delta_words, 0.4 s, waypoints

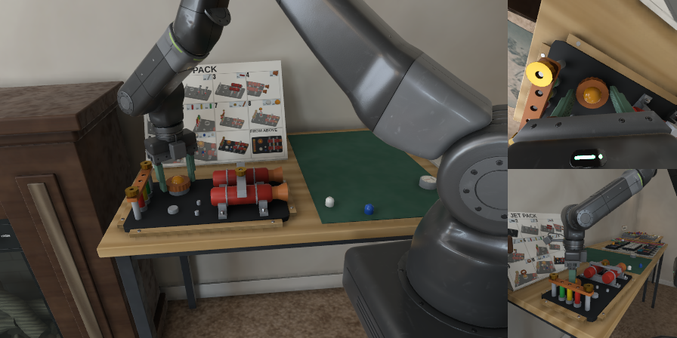R -206 389 716, 0 100 0, 80 0 60, 66. Camera 1229, -2 45 89, 100 4 0

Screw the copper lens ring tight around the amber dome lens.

R away 1 tipaway 0 close 48
